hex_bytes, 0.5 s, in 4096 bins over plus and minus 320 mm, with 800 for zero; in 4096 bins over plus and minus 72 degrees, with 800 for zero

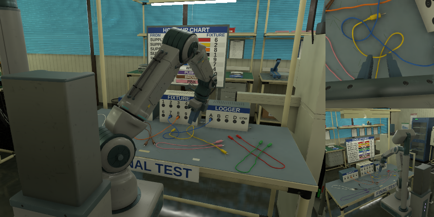R 148 380 1102, -24 95 21, 63 -1 78, 28. Base. Camera 466, 0 28 96, 100 0 0

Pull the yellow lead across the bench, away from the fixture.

8426AC8928DA76E4DCBE5800800800
